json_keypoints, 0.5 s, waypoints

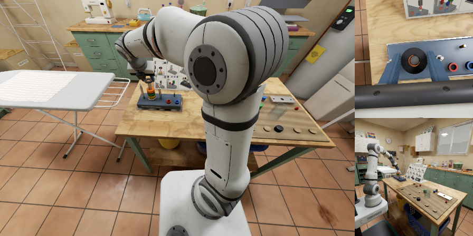R 556 273 178, 50 -6 -87, -12 -99 0, 43. Base. Camera 0 146 527, 63 -3 -77, -5 -100 0
{"arm": {"points": [496.6, 280.6, 282.2, 559.9, 304.5, 178.2, 552.5, 242.2, 178.3]}, "base": [0.0, 0.0, 0.000]}

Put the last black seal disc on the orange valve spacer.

{"arm": {"points": [496.7, 279.7, 239.5, 559.2, 299.1, 135.5, 553.4, 246.7, 135.6]}}
